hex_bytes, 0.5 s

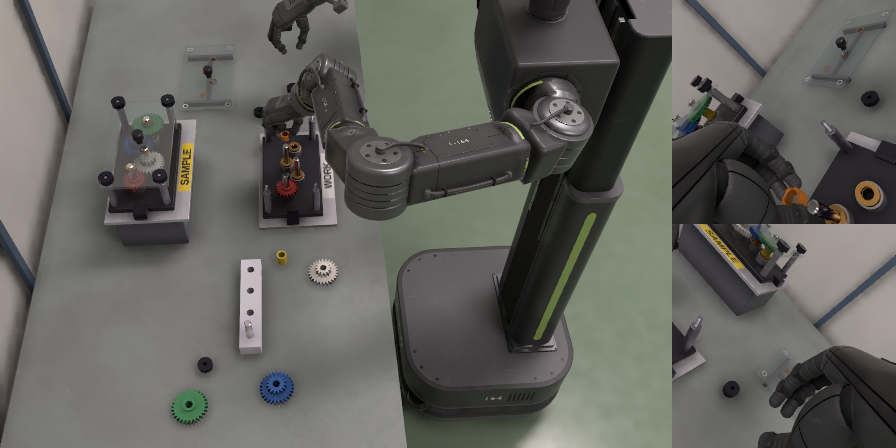R -91 1020 1220, 0 100 -1, -97 0 -23, 20, tips 13 23 105, 20 55 105, 6 56 105, -8 34 55, -18 33 50. L -96 1051 1003, 0 100 0, 96 0 -29, 10, tips 13 -26 104, 20 -49 106, 5 -49 106, -9 -36 47, -18 -35 43. Base. Camera 1173, 0 80 60, 100 0 0

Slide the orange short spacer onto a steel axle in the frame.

800800800800800800C038008008008008008008008008008008008008008008008067EE90A800800800FFF800800800800800800800800800800800800800800800800800800
